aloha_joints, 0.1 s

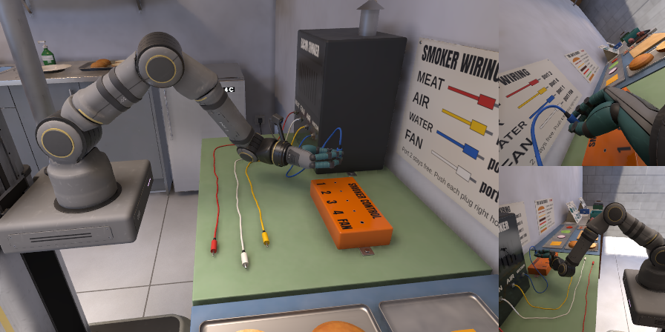R joints 7 49 19 101 43 -76 58, 651 -42 122, 100 0 0, 0 -100 0, 7, tips 13 26 106, 20 46 106, 5 46 105. Torso joints 538. Base. Camera 378 -700 456, 9 88 -46, 99 -11 -3
[0.121, 0.849, 0.329, 1.763, 0.749, -1.320, 1.014, 0.09, 0.013, 0.026, 0.106, 0.020, 0.046, 0.106, 0.005, 0.046, 0.105, 0.538, 0.000, 0.000, 0.000]

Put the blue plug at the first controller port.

[0.120, 0.859, 0.327, 1.760, 0.745, -1.324, 1.019, 0.00, 0.016, 0.042, 0.101, 0.019, 0.038, 0.103, 0.004, 0.038, 0.102, 0.538, 0.000, 0.000, 0.000]
